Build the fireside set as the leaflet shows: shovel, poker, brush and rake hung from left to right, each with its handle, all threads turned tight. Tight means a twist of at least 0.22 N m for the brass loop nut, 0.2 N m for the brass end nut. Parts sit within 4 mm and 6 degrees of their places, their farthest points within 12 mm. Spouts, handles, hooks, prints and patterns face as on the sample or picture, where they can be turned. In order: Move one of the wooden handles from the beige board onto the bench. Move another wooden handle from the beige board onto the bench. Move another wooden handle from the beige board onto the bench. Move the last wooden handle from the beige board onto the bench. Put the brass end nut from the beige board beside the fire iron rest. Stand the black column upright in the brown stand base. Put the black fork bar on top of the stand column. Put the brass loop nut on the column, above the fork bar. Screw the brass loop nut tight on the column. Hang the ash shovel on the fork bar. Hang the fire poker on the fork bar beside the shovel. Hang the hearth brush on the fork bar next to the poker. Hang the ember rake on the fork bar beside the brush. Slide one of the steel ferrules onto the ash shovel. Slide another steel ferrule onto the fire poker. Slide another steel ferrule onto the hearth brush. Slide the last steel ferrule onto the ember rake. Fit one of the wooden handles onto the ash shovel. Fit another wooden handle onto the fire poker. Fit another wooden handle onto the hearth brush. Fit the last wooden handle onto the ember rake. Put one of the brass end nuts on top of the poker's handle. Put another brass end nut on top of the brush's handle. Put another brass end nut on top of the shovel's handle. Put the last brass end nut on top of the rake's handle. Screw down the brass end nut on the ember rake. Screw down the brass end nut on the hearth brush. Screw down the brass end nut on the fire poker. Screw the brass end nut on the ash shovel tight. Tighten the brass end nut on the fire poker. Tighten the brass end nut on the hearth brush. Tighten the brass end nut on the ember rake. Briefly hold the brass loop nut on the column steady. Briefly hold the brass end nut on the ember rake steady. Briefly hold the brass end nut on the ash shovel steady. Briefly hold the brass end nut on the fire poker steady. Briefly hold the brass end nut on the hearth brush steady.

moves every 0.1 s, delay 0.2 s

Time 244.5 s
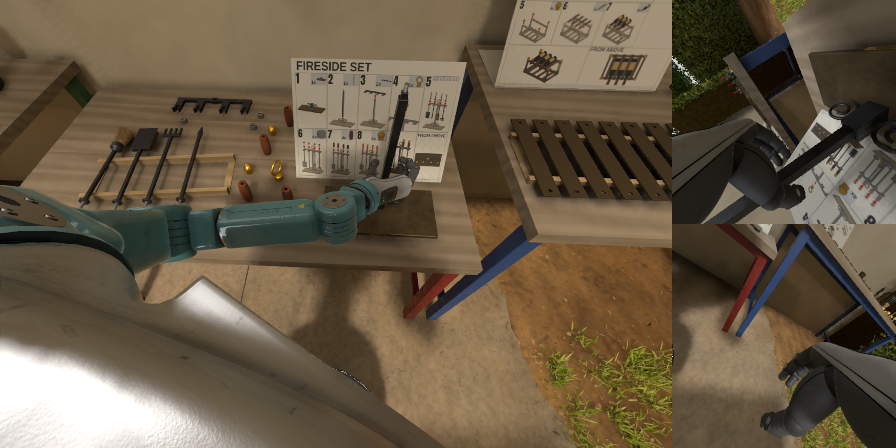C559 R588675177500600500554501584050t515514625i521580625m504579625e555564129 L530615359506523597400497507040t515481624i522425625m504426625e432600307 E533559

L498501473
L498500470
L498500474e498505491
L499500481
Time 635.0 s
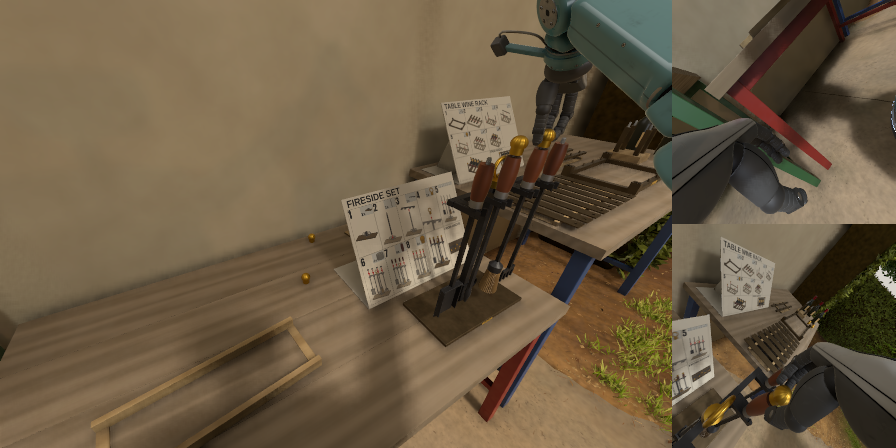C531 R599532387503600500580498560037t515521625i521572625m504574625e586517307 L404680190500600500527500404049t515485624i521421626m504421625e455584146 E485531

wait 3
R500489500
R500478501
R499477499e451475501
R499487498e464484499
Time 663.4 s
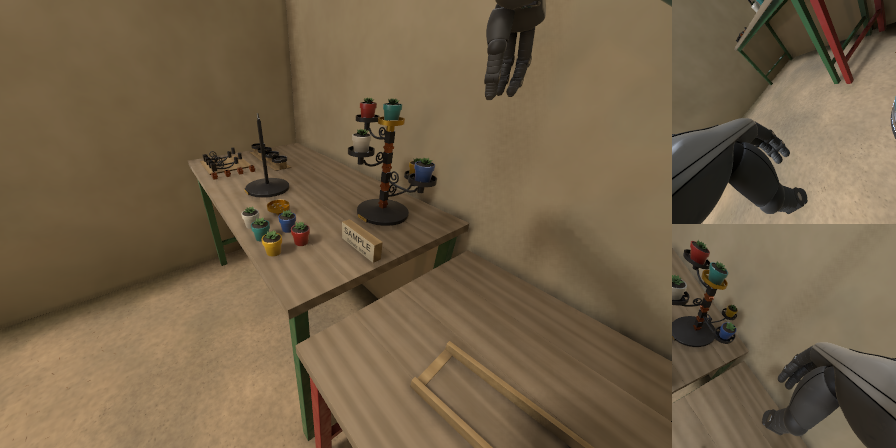C531 R562510368503600499570499572043t515518624i521576625m504576625e578500299 L404681190500600500527500404049t515485624i521421626m504421625e455585146 E485531

hold
hold
hold
R500505501e500510507 L500504500e502505503
R499514503499500500500e501520510 L500511499e505513507
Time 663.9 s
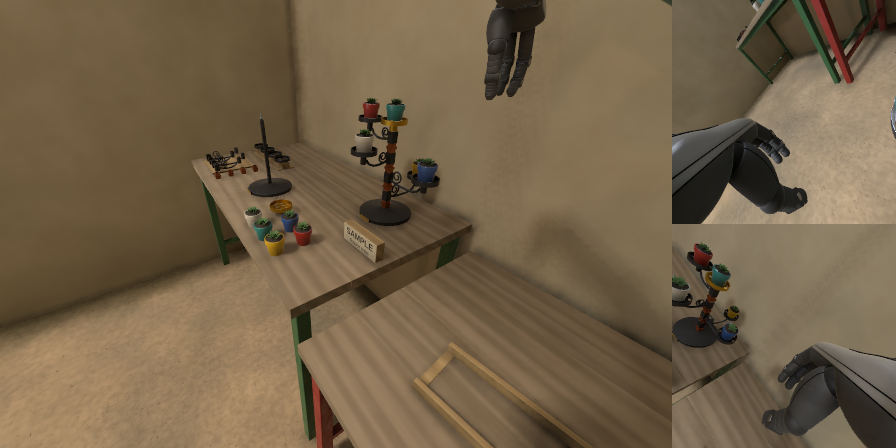C531 R562510368503600499569499572043t515518624i521576625m504576625e578500299 L404681190500600500527500404049t515485624i521421626m504421625e455585146 E485531

R499524504e505522508 L501519499499500500500e505521510
R500527502e509520504 L500524499e505525512
R500525500e510520503 L500526500e504527514
R500521499e508517502 L500523500e504524513
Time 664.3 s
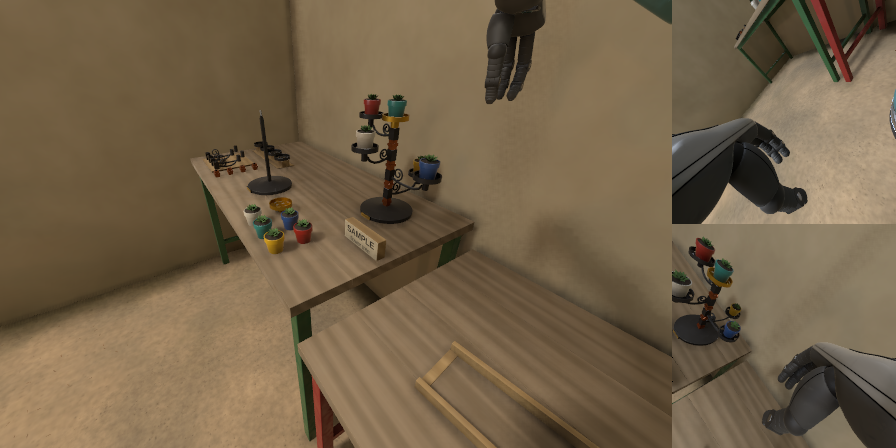C531 R562512367503600498569500572043t515518624i521576625m504576625e580502300 L404681187500600500526499404049t515485624i521421626m504421625e457585146 E485531

R501514497e506513500 L500517501e504520511
R501505496501500500500e503509499 L500510501501500500500e505515508
R501500497e501503498 L499503501e503507504
hold
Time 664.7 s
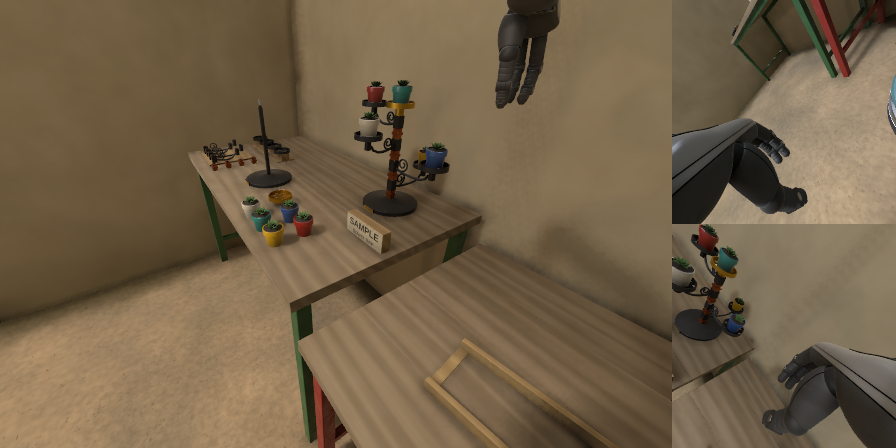C531 R563512362503600498569499572043t515518624i521576625m504576625e585500296 L406682182500600499527499404049t515485624i521421626m504421625e460586147 E485531

hold
hold
E499500
E487501
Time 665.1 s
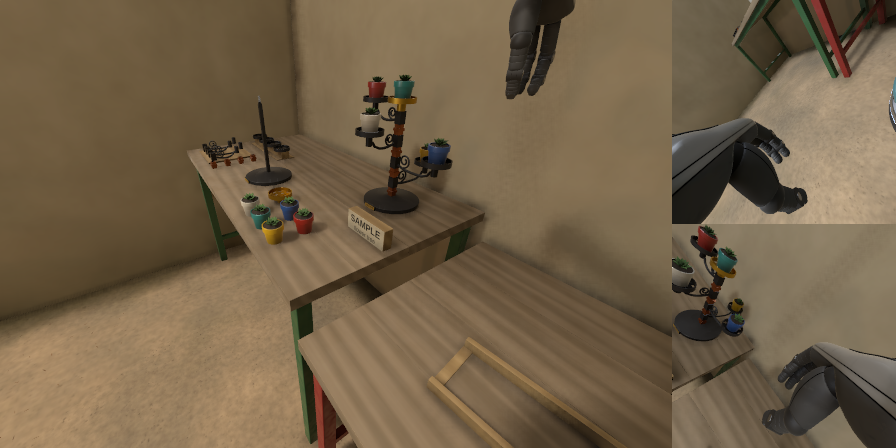C531 R564509360503600499569499572043t515518624i521576625m504576625e585499294 L406680181500600500526500404049t515485624i521421626m504421625e461586146 E485531

E461503
E432505
E413506
R500500500 E416506
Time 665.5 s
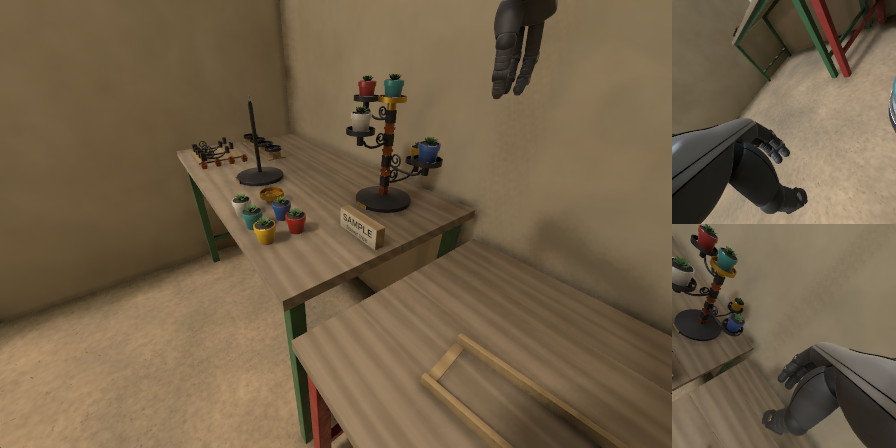C531 R557509363503600499565499576043t515518624i521576625m504576625e582499299 L409680176500600500532500405049t515485624i521421626m504421625e466586144 E482531

E441504
hold
hold
hold
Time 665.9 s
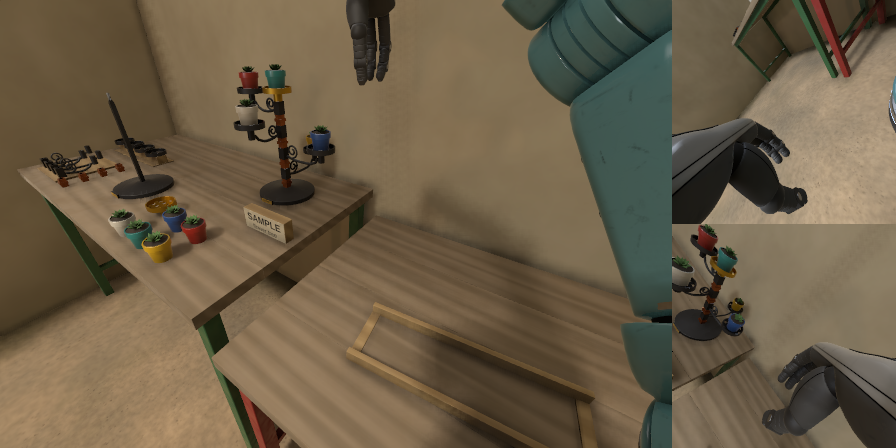C533 R509509374503600500536499593043t515518624i521576625m504576625e555498322 L433679148500600500562500421049t515485624i521421626m504421625e498585138 E462532

hold
hold
hold
R501510503502501501500t500501500i500499500m500499500
R503522508505503502500
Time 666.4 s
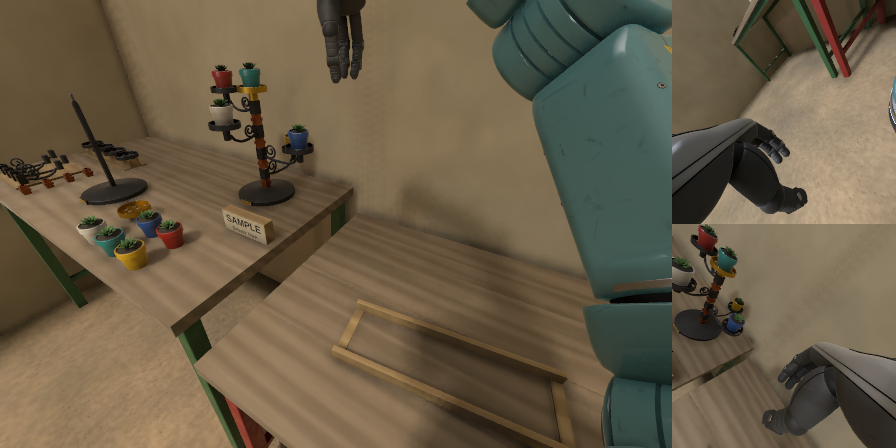C533 R503509375503600500532499595043t515518624i521576625m504576625e551498324 L436679146500600500565500424049t515485624i521421626m504421625e502585138 E459533

R505535513507505503500
R506543516509506504500 L500500501
R506548517510507505500
R506549518511507505500e523525510
